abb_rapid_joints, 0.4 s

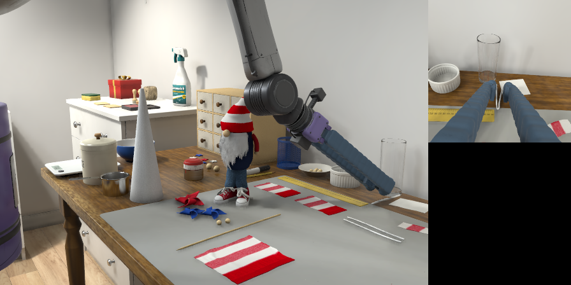R joints 33 61 104 145 41 11, 934 -395 59, 81 -7 -58, -9 -100 0, 18. Torso joints 206. Camera 5 -1072 391, 53 82 -20, 84 -54 -1
MoveAbsJ [32.6,60.6,103.8,145.0,40.9,10.9], vmax, fine, tool0;
g_MoveTo 17.9;
Set_torso [205.9];

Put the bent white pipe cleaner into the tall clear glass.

MoveAbsJ [32.8,61.7,103.1,144.5,41.2,10.9], vmax, fine, tool0;
